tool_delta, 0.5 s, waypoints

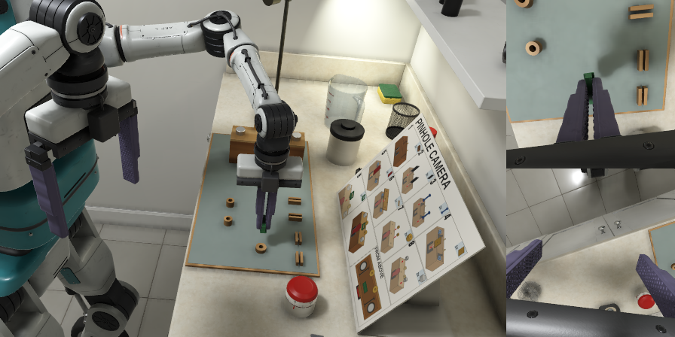R -188 458 509, 0 100 0, 50 0 86, 128. L 78 715 751, 1 100 0, 100 -1 1, 7. Base. Camera 789, 5 60 80, 100 -8 0

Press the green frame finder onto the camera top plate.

R500501500500500500500 L665512462500501434494 B500500500
